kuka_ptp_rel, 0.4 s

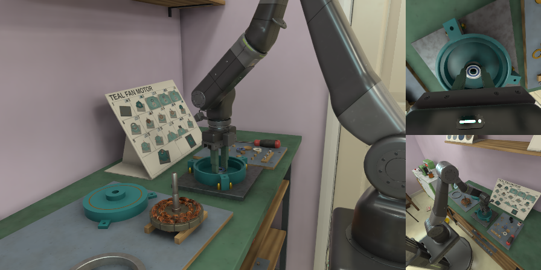R joints 14 39 94 0 47 4, 496 -173 44, 0 0 -100, -31 -95 0, 34. Torso joints 454. Base. Camera 187 648 403, 39 -88 -28, -92 -40 -3

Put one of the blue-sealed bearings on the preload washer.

PTP_REL {A1 0.17, A2 -0.08, A3 0.21, A4 0.20, A5 -0.42, A6 -0.31}
GRIP(48.7)
